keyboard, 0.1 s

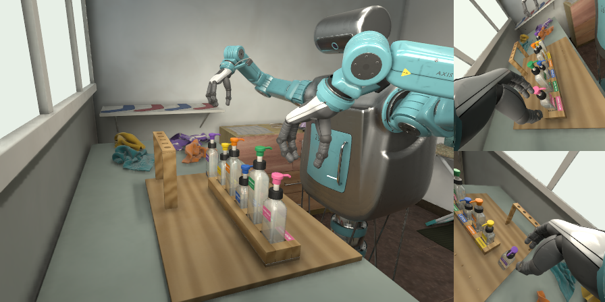R -19 135 1144, 12 98 -16, -79 0 -61, 44, tips 15 17 124, 24 77 125, 6 76 126. L 162 176 559, 7 100 7, 71 0 -71, 41, tips 15 -19 124, 24 -74 125, 6 -74 125. Base. Camera 447, 0 28 96, 100 -2 0

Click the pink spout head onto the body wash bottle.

R> x1 L> d5 r4 s6 q4 x1
